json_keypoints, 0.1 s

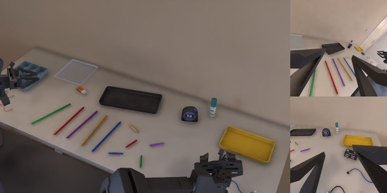R 305 -482 168, 87 29 -40, 38 -91 18, 60. L 301 301 236, 73 -64 -22, -60 -76 23, 58. Camera -547 -661 1144, 67 36 -65, 47 -88 -1
{"right": {"points": [200.4, -516.5, 215.8, 289.5, -445.8, 160.4, 320.2, -518.3, 175.0]}, "left": {"points": [213.1, 378.6, 262.4, 277.4, 271.5, 244.6, 324.4, 331.1, 226.8]}}

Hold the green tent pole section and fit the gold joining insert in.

{"right": {"points": [218.3, -508.3, 215.8, 294.1, -426.6, 155.8, 333.6, -495.6, 165.3]}, "left": {"points": [221.1, 371.4, 248.0, 287.4, 267.5, 223.5, 330.1, 325.3, 206.0]}}
